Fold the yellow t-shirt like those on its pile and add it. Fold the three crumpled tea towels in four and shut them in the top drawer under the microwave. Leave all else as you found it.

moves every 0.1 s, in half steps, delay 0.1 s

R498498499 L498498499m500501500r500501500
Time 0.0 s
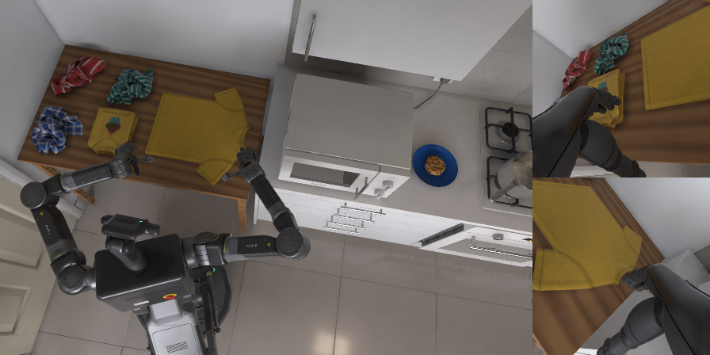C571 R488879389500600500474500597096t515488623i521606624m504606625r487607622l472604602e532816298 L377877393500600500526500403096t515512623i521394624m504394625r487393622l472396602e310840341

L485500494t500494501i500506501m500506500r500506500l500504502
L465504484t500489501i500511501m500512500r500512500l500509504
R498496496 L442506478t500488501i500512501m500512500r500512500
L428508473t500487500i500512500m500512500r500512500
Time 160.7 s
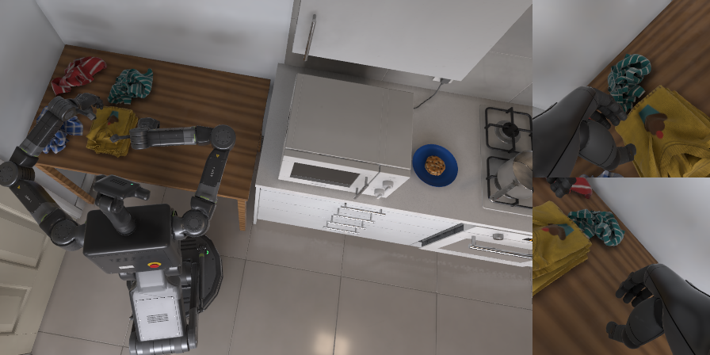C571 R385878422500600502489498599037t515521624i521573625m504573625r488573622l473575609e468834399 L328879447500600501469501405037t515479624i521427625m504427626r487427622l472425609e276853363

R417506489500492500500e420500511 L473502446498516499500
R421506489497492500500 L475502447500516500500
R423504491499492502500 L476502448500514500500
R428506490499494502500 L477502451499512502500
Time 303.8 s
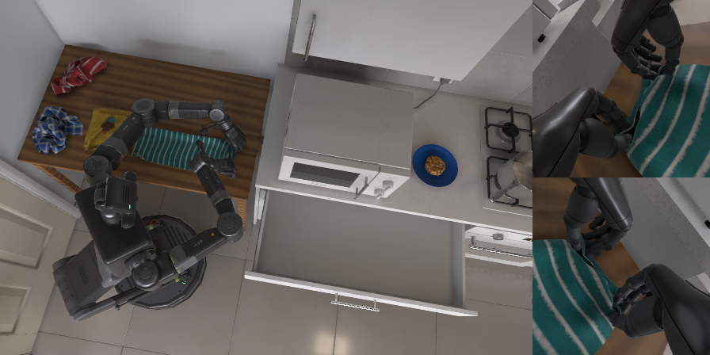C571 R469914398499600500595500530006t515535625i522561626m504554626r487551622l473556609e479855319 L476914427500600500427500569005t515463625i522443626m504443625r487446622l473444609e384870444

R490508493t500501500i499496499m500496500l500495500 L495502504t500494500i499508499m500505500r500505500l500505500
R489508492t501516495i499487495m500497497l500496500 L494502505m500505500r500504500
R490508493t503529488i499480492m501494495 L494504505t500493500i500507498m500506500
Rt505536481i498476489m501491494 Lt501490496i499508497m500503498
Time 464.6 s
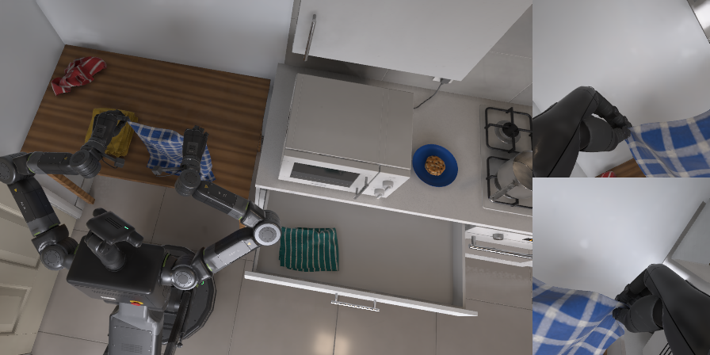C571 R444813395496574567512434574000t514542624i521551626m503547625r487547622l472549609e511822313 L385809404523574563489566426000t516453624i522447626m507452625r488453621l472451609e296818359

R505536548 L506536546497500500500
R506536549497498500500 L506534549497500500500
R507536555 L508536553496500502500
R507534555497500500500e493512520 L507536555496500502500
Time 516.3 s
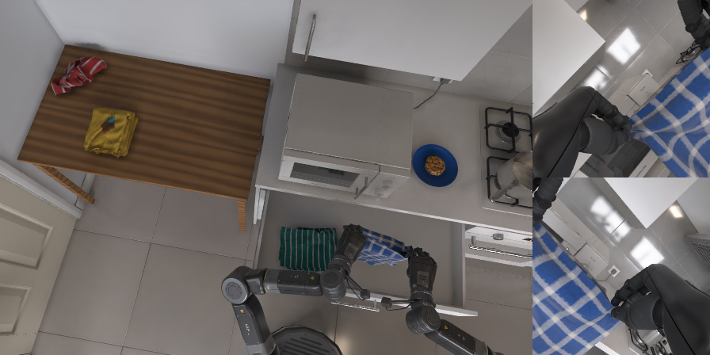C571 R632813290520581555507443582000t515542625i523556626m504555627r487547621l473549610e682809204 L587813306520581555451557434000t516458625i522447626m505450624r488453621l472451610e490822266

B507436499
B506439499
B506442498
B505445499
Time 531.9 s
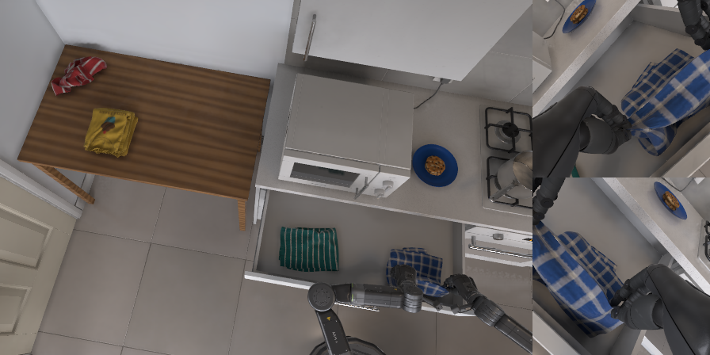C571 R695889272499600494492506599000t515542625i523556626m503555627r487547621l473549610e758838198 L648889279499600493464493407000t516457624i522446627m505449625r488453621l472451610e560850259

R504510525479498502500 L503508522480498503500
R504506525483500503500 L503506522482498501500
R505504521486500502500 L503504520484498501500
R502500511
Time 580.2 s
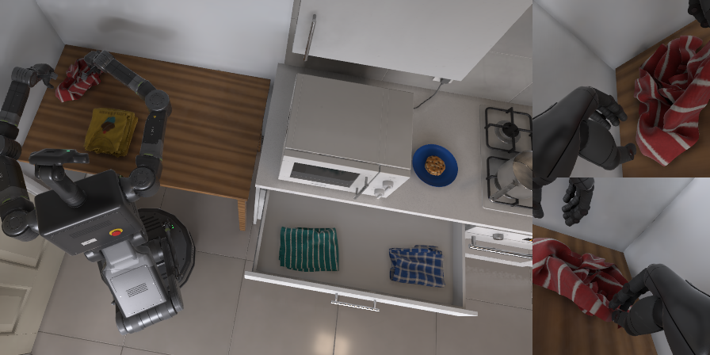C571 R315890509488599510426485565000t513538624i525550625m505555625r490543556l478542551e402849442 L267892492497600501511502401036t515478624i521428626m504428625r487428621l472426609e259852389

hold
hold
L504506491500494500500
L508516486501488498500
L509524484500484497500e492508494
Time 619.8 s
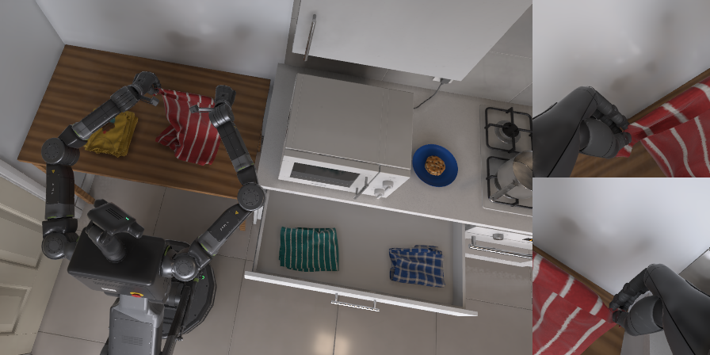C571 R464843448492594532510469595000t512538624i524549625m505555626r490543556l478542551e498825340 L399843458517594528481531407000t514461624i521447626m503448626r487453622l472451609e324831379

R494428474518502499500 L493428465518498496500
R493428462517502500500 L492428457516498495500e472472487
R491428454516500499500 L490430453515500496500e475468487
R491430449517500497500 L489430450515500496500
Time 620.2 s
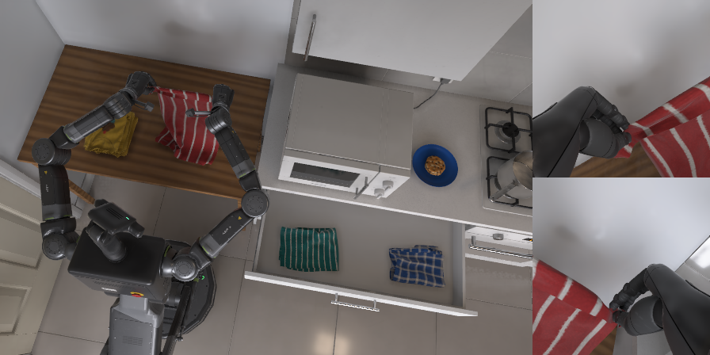C571 R463829442493590543511457590000t512538624i524549625m505555626r490543556l478542551e501822334 L398829451520590539483543411000t514461624i521448626m503448626r487453622l472451609e319826377

R490432446517502497500e517480463 L489432450515498496500
R491434444516502499500 L491436449515498496500
R491436444516502499500 L489438447515498496500
R490440446514502501500 L489440447515498496500
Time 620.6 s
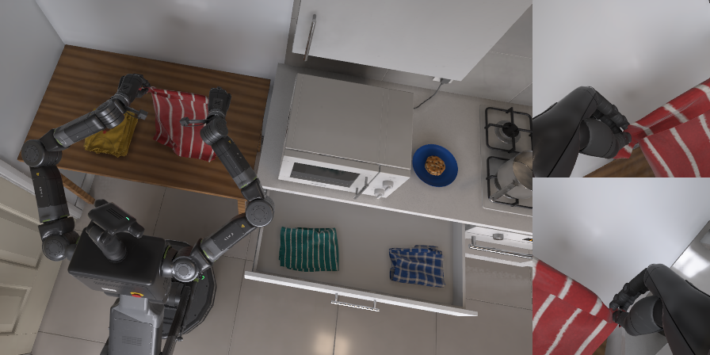C571 R462815431495584554511447584000t512538624i524549625m505555626r490543556l478542551e505818326 L397816441521584549485553416000t515461624i521448626m503448626r487453622l472451609e314821374

R491444449513502499500 L489444450515498496500
R489446450513500499500 L489446450512500497500e485474484
R489448450511500498500 L489448450510500497500e486472482
R489452450511500498500 L489452450510500497500
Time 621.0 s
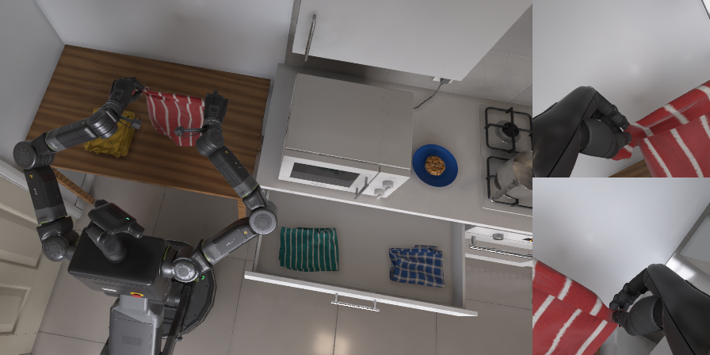C571 R460804422496578562512439578000t512538624i524549625m505555626r490543556l478542551e508816321 L395804431523578558488561422000t515461624i521448626m503448626r487453622l472451609e310816371

R491458451510502500500 L491460451510498497500
R493462455510502500500 L490462456508498499500
R492464457508500499500e505490476 L491464459508500499500
R493468462506500499500 L491468461508500499500
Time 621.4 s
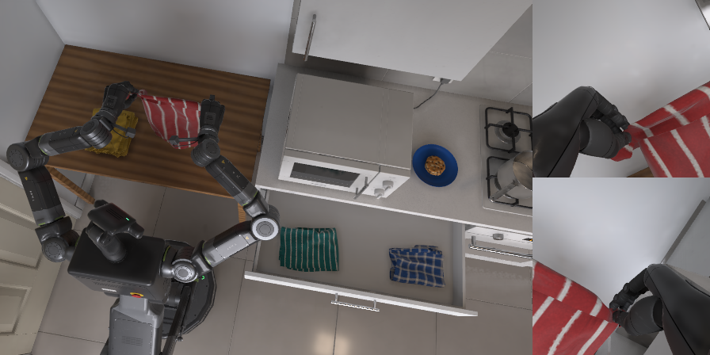C571 R459796412497574567512433574000t512539624i524549625m505555626r490543556l478542551e509815316 L394796422523574563489566426000t515461624i521448626m503448626r487453622l472451609e308812368

R492472467506500499500 L492474467507500498500
R494484481 L495484479
hold
R498498499 L498498499
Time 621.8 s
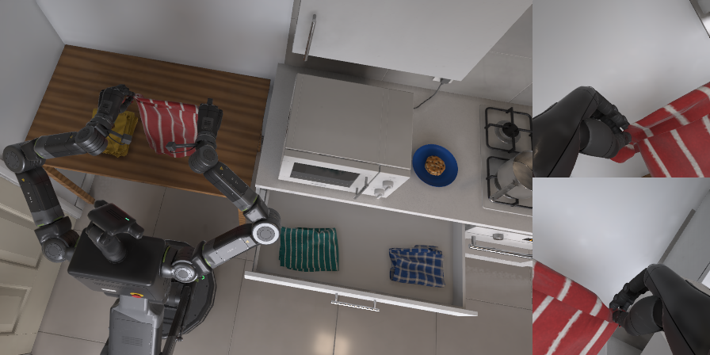C571 R458792407497572570512431571000t512539624i524549625m505555626r490543556l478542551e510813313 L393792417524571566490569428000t515461624i521448626m503448626r487453622l472451609e307809366

hold
hold
B499500500
R498496496 B494500500
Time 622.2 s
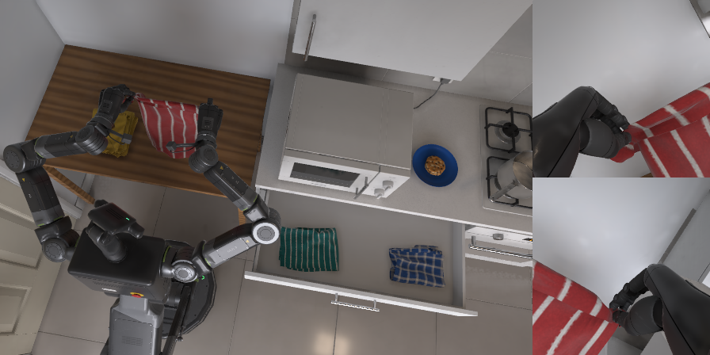C571 R458792407497572570512431572000t512539624i524549625m505555626r490543556l478542551e510813313 L393792417524572565490569428000t515461624i521448626m503448626r487453622l472451609e307809366

B483500500
B470501500
B457501500
B448501501
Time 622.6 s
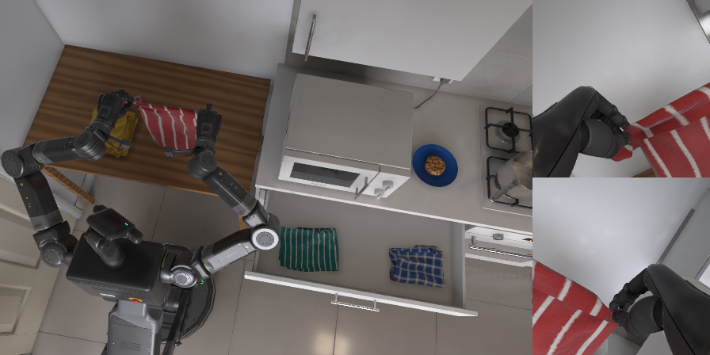C571 R457792400497572569512432572000t512539624i524549625m505555626r490543556l478542551e509813306 L392792410524572565490569428000t515461624i521448626m503448626r487453622l472451609e306809360

B440501501
B435501501
B433501500
B434501500
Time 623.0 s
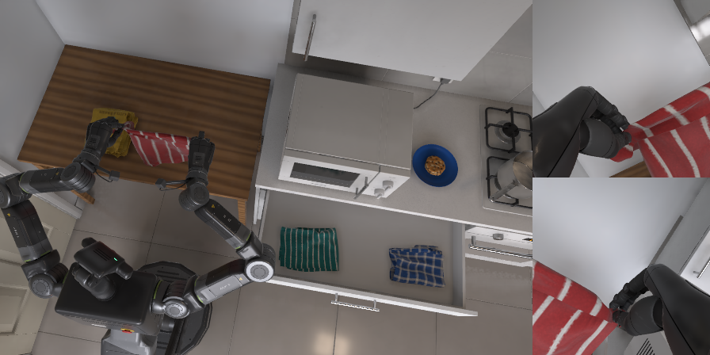C571 R452792374497572570512431572000t512539624i524549625m505555626r490543556l478542551e506813283 L388792383524572566490569428000t515461624i521448626m503448626r487453622l472451609e302809336

B436502500
B441501501
B449501501
B459501501
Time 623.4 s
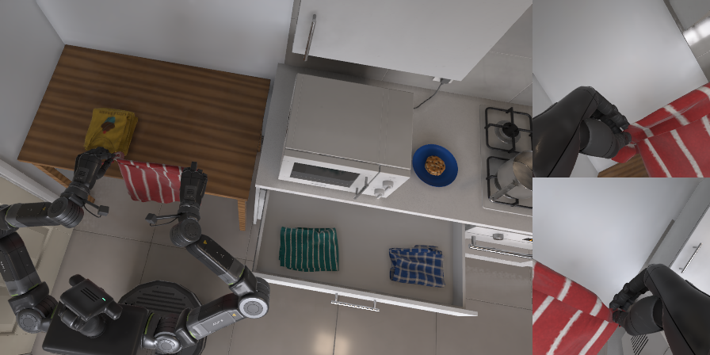C571 R448791348497572570512431571000t512539624i524549625m505555626r490543556l478542551e501813257 L383791357524571566490569428000t515461624i521448626m503448626r487453622l472451609e298809310

B470501500
B483500500
hold
hold
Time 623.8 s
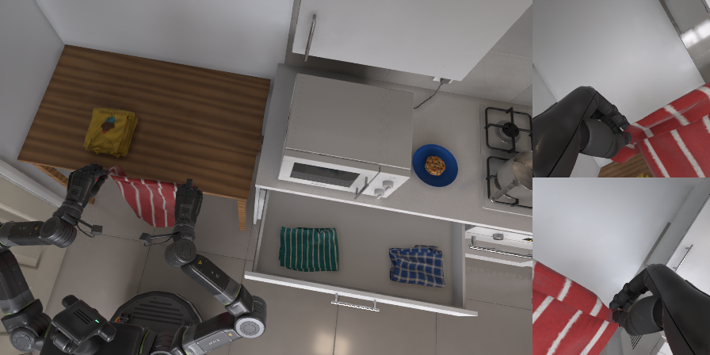C571 R446791337497571570512431571000t512539624i524549625m505555626r490543556l478542551e499813244 L382791346524571566490569429000t515461624i521448626m503448626r487453622l472451609e296809297

hold
hold
hold
hold
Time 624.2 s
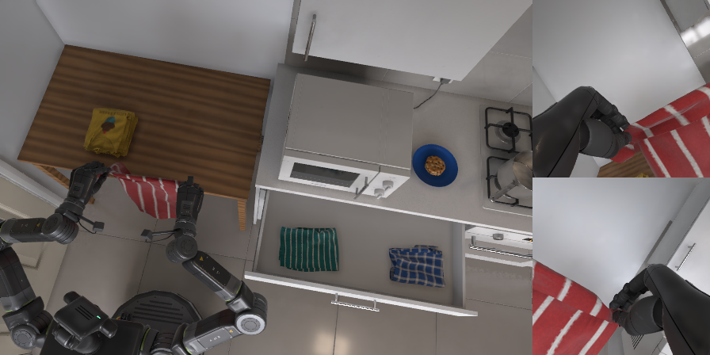C571 R447792339497572569512431572000t512539624i524549625m505555626r490543556l478542551e499813244 L382792348524572565490569428000t515461624i521448626m503448626r487453622l472451609e296810297

hold
hold
hold
hold
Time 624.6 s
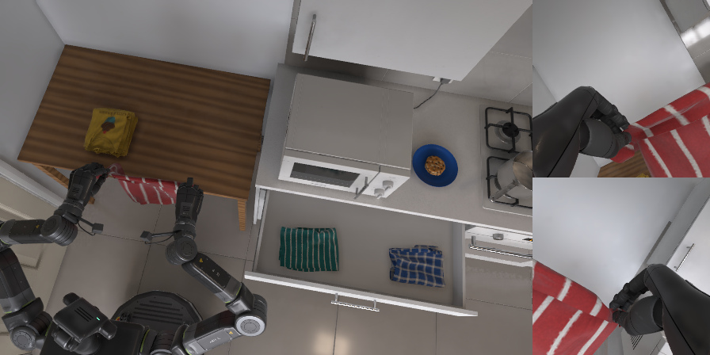C571 R447792338497572570512431572000t512539624i524549625m505555626r490543556l478542551e499813244 L382792348524572566490569428000t515461624i521448626m503448626r487453622l472451609e296809297

hold
hold
hold
hold
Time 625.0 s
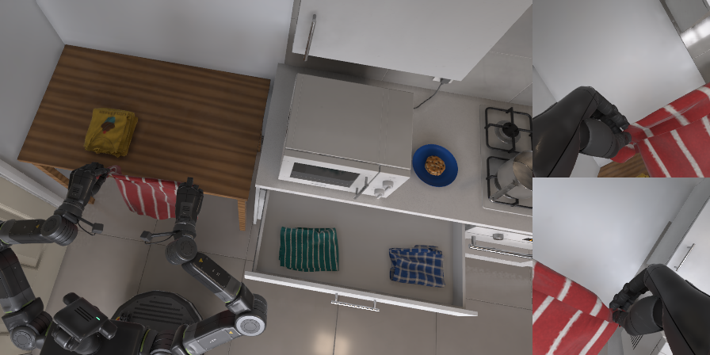C571 R447792338497572570512431572000t512539624i524549625m505555626r490543556l478542551e499813244 L382792348524572566490569428000t515461624i521448626m503448626r487453622l472451609e296809296

hold
hold
hold
R491508499 L490510493
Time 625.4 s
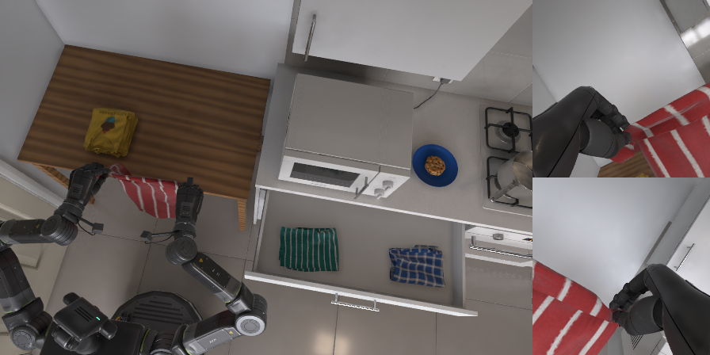C571 R447792338497572570512431572000t512539624i524549625m505555626r490543556l478542551e499813244 L382792348524572566490569428000t515461624i521448626m503448626r487453622l472451609e296809297

R486522499497500500500 L484522488497500500500
R482532501 L479530487
R480532503497500500500 L477532488497500500500
R479536505497500500500 L477536488497500500500
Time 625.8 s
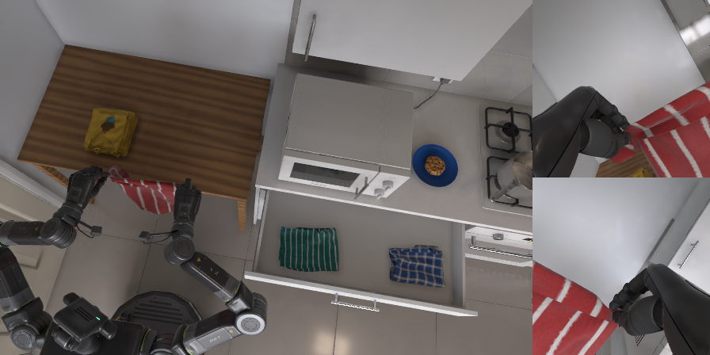C571 R444797339497573568512432573000t512539624i524549625m505555626r490543556l478542551e499814245 L379797346524573565490568427000t515461624i521448626m503448626r487453622l472451609e294811297

R479538505 L477538488497500500500
R478542506496500499500 L475542490496500502500
R478544506496498499500 L476544492496500502500e471520496
R479546509496498499500 L476546495496502502500e469522495
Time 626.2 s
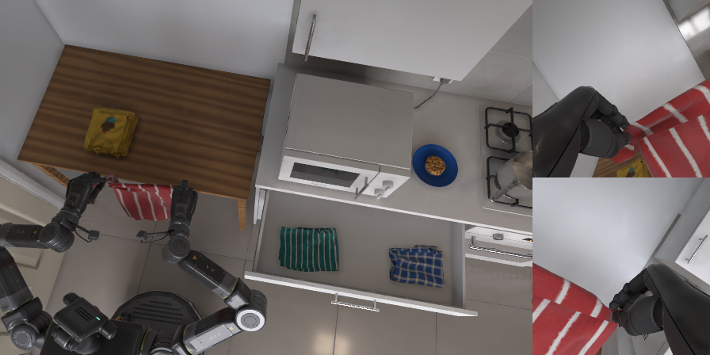C571 R440805340497575567512434574000t512539624i524549625m505555626r490543556l478542551e499816247 L375806344523574563489566426000t515461624i521448626m503448626r487453622l472451609e288816297

R479550509497500500500 L476548495494502501500e471526496
R479550512496500502500e494506515 L477552498494500501500e471530499
R478552513494500501500e494506515 L476552500494500501500e471528499
R479554515494500501500e493508520 L478556503e474530496
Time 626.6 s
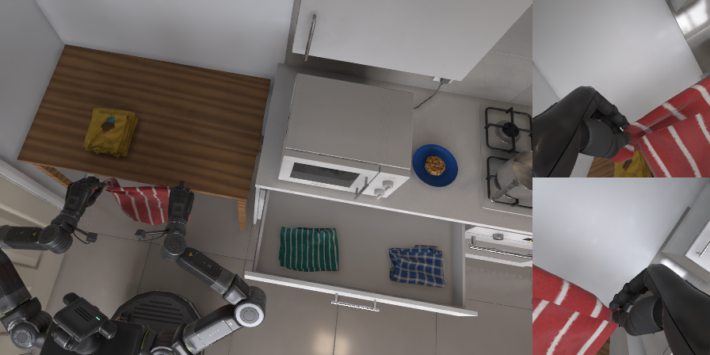C571 R436816343496576564512437576000t512539624i524549625m505555626r490543556l478542551e499818250 L371816344523576560489564424000t515461624i521448626m503448626r487453622l472451609e282821296

R480560517496500499500e492512524 L476558505496500502500
R479562522496498499500 L479562512494500501500
R480564527494498501500 L480564517494502501500
R484562533494500501500 L482562524493502502500
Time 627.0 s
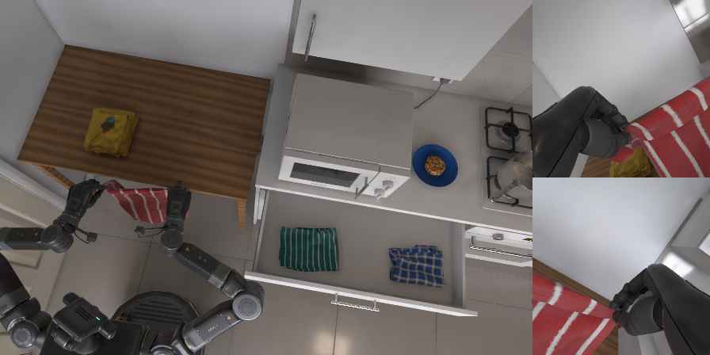C571 R432829347495579561511439579000t512538624i524549625m505555626r490543556l478542551e497820254 L366829346523579557488561421000t515461624i521448626m503448626r487453622l472451609e276828295

R487554535494500501500 L486554529493500502500
R497540535496500499500 L495542534
R506528536496498499500 L504528535497500500500
R518518540e495506511 L517518542
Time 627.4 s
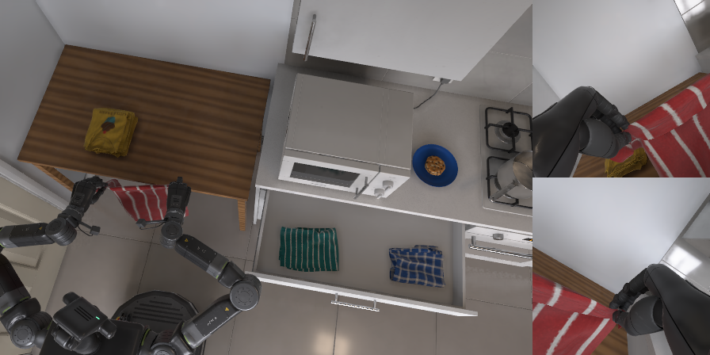C571 R430840355495581558511443581000t512538624i524549625m505555626r490543556l478542551e495824261 L364840352522581554487558419000t515461624i521448626m503448626r487453622l472451609e274835295

R525512543 L528512550e529506521
R533508544 L535510558e537502524
R537508544 L540506561e544504527
R537508544 L538508560e547506527
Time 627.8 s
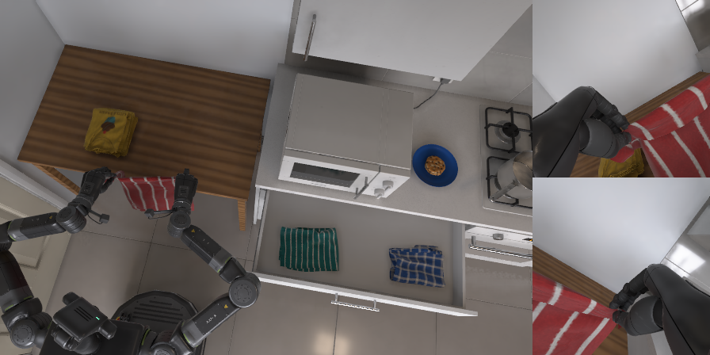C571 R436843364495582557511443582000t512538624i524549625m505555626r490543556l478542551e494825263 L370843364522582554487557419000t515461624i521448626m503448626r487453622l472451609e279836299

R534506542503500500500 L536506556e547504524
R530506537 L531504552503500500500e542506521
R528506536503502500500 L531506550e540508519
R527504534 L529504548504500498500e541508518
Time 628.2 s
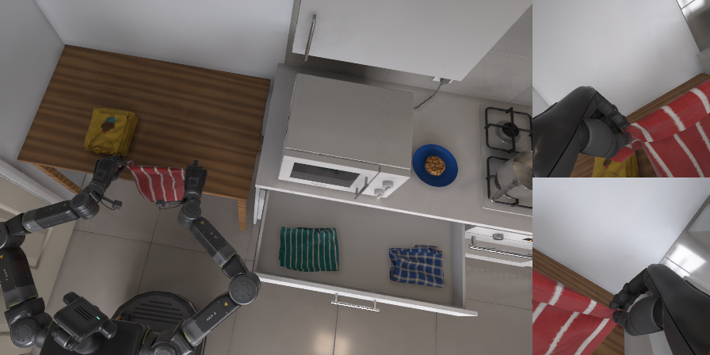C571 R443845373495581558511443581000t512538624i524549625m505555626r490543556l478542551e494828264 L377845376522581554486557419000t515461624i521448626m503448626r487453622l472451609e289837304

R525504533503500500500 L527504547e543504516
R525502530 L527502544
R524504528503500500500 L525504540503500500500
R521502525 L523502539
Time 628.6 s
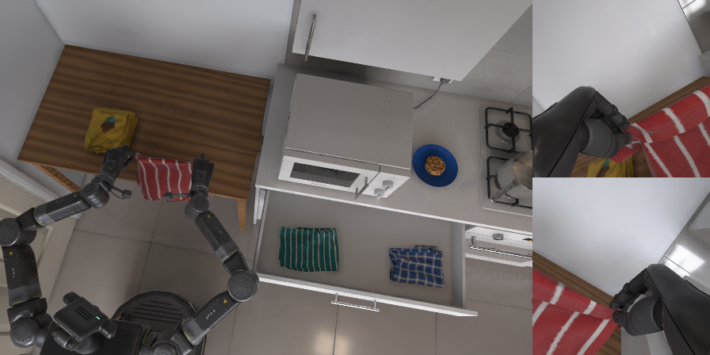C571 R448847380495581559511442581000t512538624i524549625m505555626r490543556l478542551e493829266 L384846386522581555487558420000t515461624i521448626m503448626r487453622l472451609e297838307

R520502524 L522502538
R518500523503502500500 L521500535
R517500520 L519500531503500500500
R515500516503500500500 L517500527
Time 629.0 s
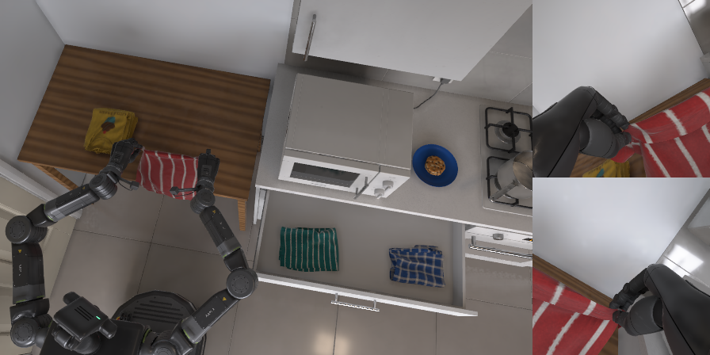C571 R453847386496580560511441580000t512538624i524549625m505555626r490543556l478542551e492831268 L388847394522580555487559420000t515461624i521448626m503448626r487453622l472451609e305839310

R512500514 L513500522
R509498509 L508498513501500498500
hold
hold
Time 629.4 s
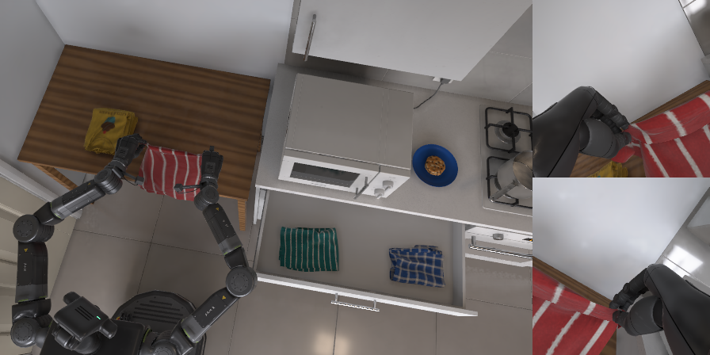C571 R456848389496579561511440579000t512538624i524549625m505555626r490543556l478542551e491831269 L391848399522580556487559421000t515461624i521448626m503448626r487453622l472451609e310840311

hold
hold
hold
hold
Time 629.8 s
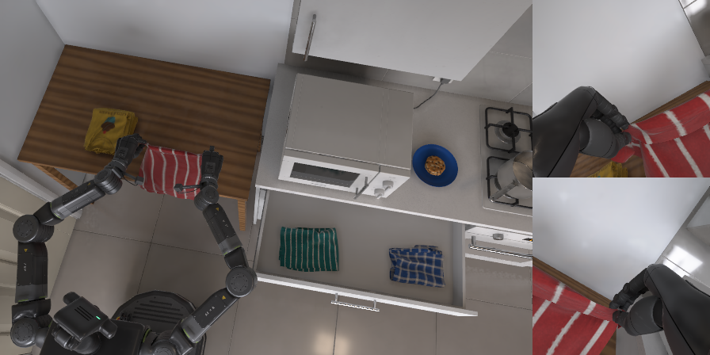C571 R456848389496579561511440579000t512538624i524549625m505555626r490543556l478542551e491831269 L391848398522580556487560421000t515461624i521448626m503448626r487453622l472451609e310840311

hold
R497496498
hold
hold
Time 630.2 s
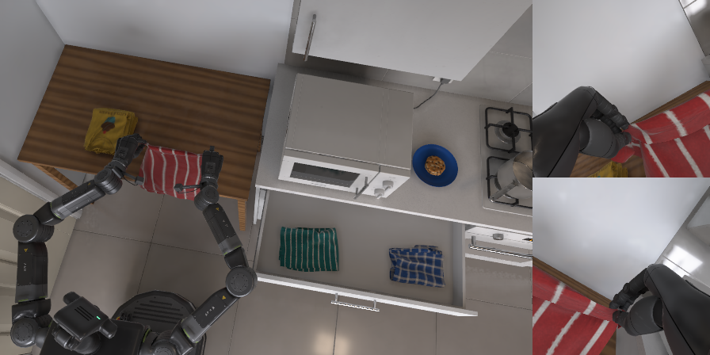C571 R456848389496579561511440579000t512538624i524549625m505555626r490543556l478542551e491832269 L391848399522580556487560421000t515461624i521448626m503448626r487453622l472451609e310840311

hold
hold
hold
hold
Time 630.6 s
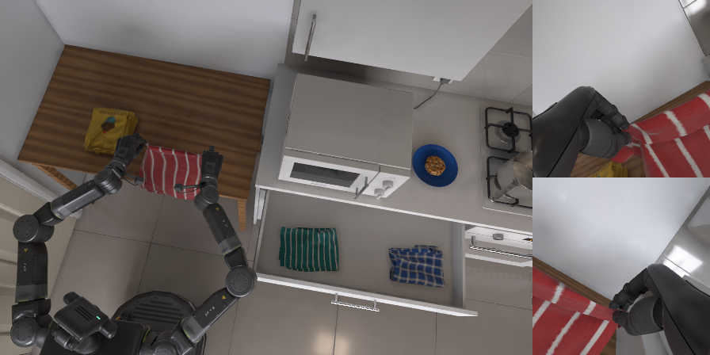C571 R456848389496579561511440579000t512538624i524549625m505555626r490543556l478542551e491831269 L391848399522580556487560421000t515461624i521448626m503448626r487453622l472451609e310840311

hold
B505500500
B514500500
B525500500
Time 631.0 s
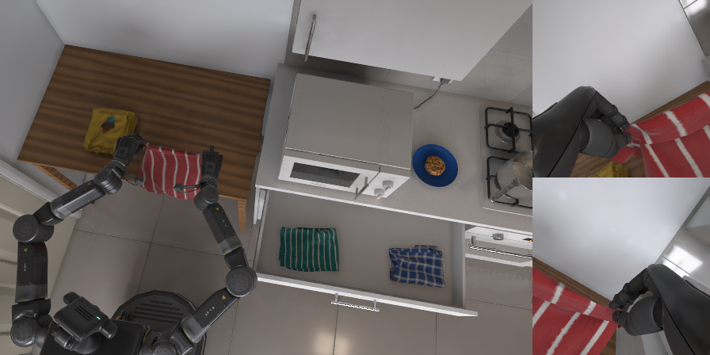C571 R456847389496579561511440579000t512538624i524549625m505555626r490543556l478542551e491831270 L391847399523579556487560421000t515461624i521448626m503448626r487453622l472451609e310840311

B534500500
B543499500
B549499500
B554499500
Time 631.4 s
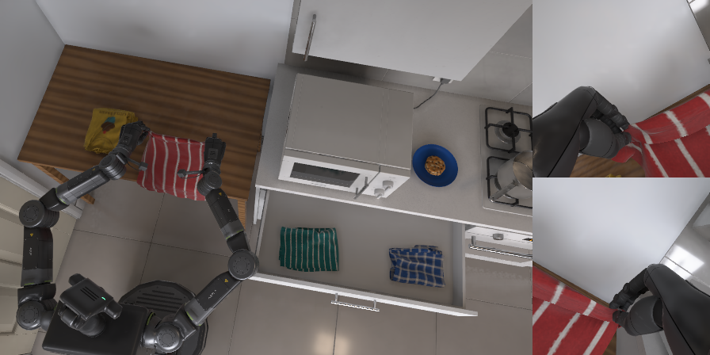C571 R458848405496579561511440579000t512539624i524549625m505555626r490543556l478542551e492832283 L393848415522580556487560421000t515461624i521448626m503448626r487453622l472451609e313840324

B557500500
B558500500
B556500500
B552499500
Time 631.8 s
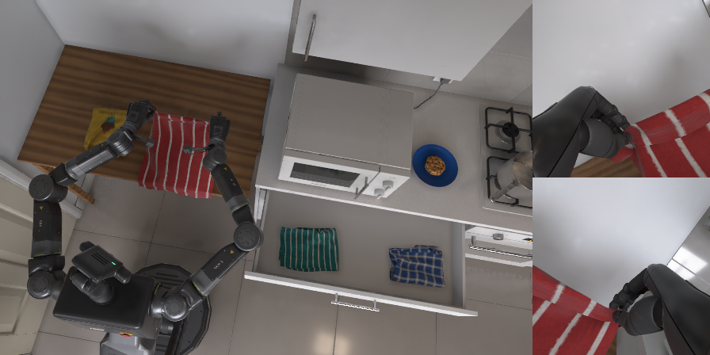C571 R461848428496580560511440579000t512538624i524549625m505555626r490543556l478542551e496832306 L397848438522580556487560421000t515461624i521448626m503448626r487453622l472451609e316840347

B548499500
B541499500
B533500500
B524500500
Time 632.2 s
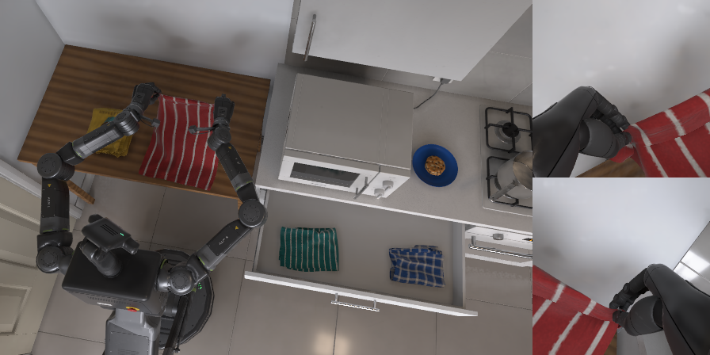C571 R464848447496580560511440579000t512539624i524549625m505555626r490543556l478542551e499831326 L400848457522580556487559421000t515461624i521448626m503448626r487453622l472451609e318840367

B514500500
hold
hold
hold
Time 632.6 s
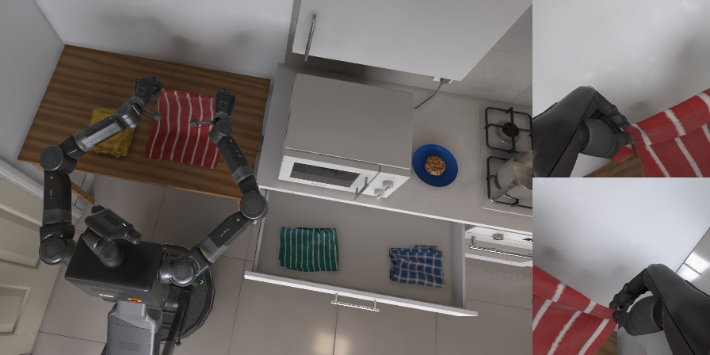C571 R464848452496579561511440579000t512538624i524549625m505555626r490543556l478542551e500831332 L400848462522580556487560421000t515461624i521448626m503448626r487453622l472451609e319840374

hold
hold
hold
hold
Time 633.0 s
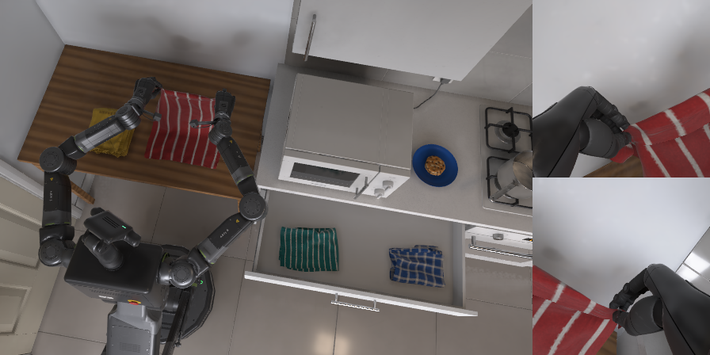C571 R464848452496579561511440579000t512538624i524549625m505555626r490543556l478542551e500831332 L400848462522580556487560421000t515461624i521448626m503448626r487453622l472451609e319840374

hold
hold
hold
hold
hold
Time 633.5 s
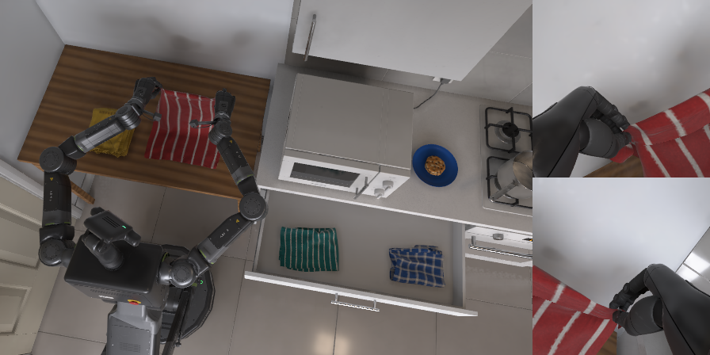C571 R464848452496579561511440579000t512538624i524549625m505555626r490543556l478542551e500831332 L400848461522580556487560421000t515461624i521448626m503448626r487453622l472451609e319840374

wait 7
R497504510 L497504510
R497510525 L495510524
R494518535 L495518534
R494518535 L493520537
